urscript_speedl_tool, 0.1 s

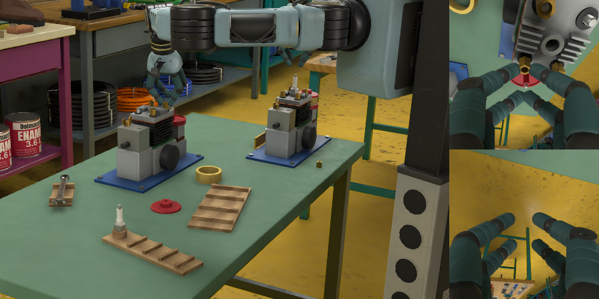R 233 428 2149, 7 96 29, -97 0 23, 19, tips 19 -18 131, 19 17 131, -19 17 131, -19 -17 131. L -129 460 1768, 7 96 28, -98 0 22, 8, tips 19 13 131, 19 -12 131, -19 -6 129, -19 6 129. Base. Camera 648, 1 32 95, 100 -3 0

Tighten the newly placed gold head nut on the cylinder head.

speedl(in_tool([0.000, 0.000, 0.000, 0.00, 0.00, 0.00]), a=5) # right
rq_move(213) # right
set_thumb([0.000, 0.000, 0.000]) # right
set_index([0.000, 0.000, 0.000]) # right
set_middle([0.000, 0.000, 0.000]) # right
set_ring([0.000, 0.000, 0.000]) # right
speedl(in_tool([0.002, -0.031, -0.002, 0.61, -0.02, 2.07]), a=5) # left
rq_move(255) # left
set_thumb([0.000, 0.000, 0.000]) # left
set_index([0.000, 0.000, 0.000]) # left
set_middle([0.000, 0.000, 0.000]) # left
set_ring([0.000, 0.000, 0.000]) # left
set_base([0.000, 0.000, 0.00])
